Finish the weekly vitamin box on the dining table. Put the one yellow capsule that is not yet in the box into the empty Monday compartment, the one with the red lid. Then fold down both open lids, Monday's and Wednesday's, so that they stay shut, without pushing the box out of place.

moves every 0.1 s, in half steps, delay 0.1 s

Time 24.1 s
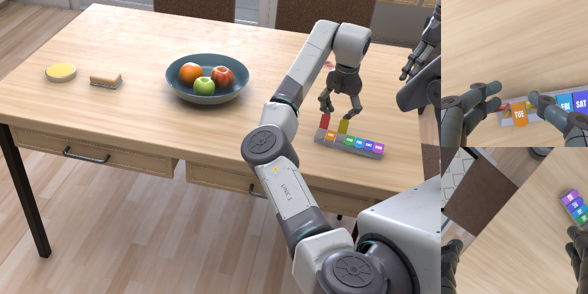C540 R639657521500600500413500450126t500425646i512574647m488574647e715639484 L585689514505599512580503440032t500525646i512476647m488476647e528659435

L486496470
L489500469
L488506471
L488510473
L490514476
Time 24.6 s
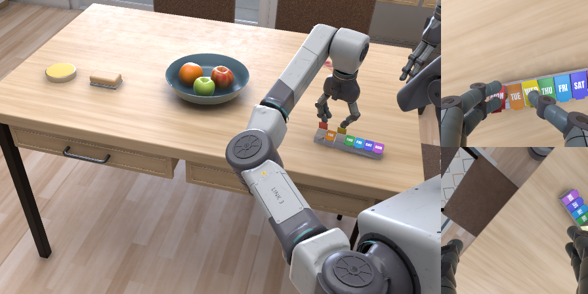C540 R639657521500600500413500450126t500425646i512574647m488574647e715639484 L581690507505599512580503440032t500525646i512476647m488476647e520662432

L492516477
L494516482
L495514487
L497512492
L498510495
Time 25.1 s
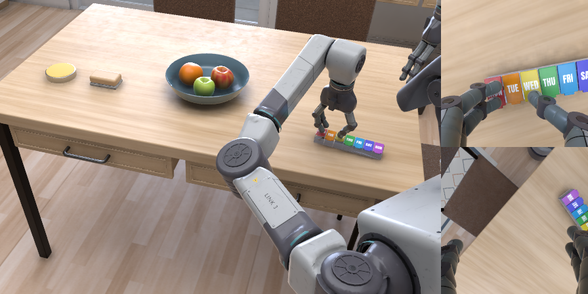C540 R639657521500600500413500450126t500425646i512574647m488574647e715639484 L580695503505599512580503440032t500525646i512476647m488476647e516665430

L499508497
L499504497
hold
hold
L499480497
L499456493t500503500i500497500m500497500e501470503
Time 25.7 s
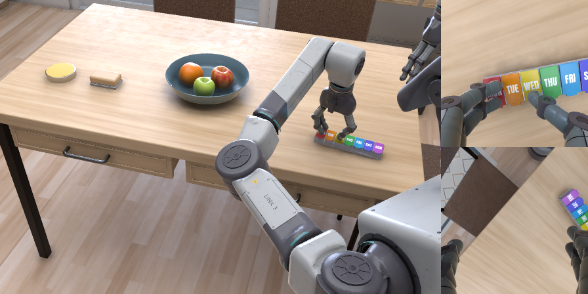C540 R639657521500600500413500450126t500425646i512574647m488574647e715639484 L580695503505599512580503440032t500525646i512476647m488476647e516665430

L498434484t500508500i500492500m500492500e492446499
L496422474t500511500i500488500m500488500e484430491
L492422466m500491500e484434487
L493424465e487440486
L492432466e487448484
